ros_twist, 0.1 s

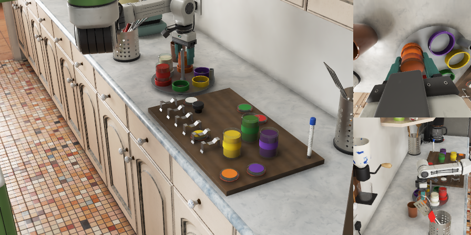R 804 405 959, 0 0 -100, 30 -95 0, 56. Base. Camera -71 -1427 1824, 36 79 -49, 90 -43 -3

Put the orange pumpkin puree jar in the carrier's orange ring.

twist: {linear: {x: 0.000, y: 0.000, z: 0.000}, angular: {x: 0.00, y: 0.00, z: 0.00}}
gripper: {position: 0.069}
cmd_vel: {linear: {x: 0.000, y: 0.000}, angular: {z: 0.00}}
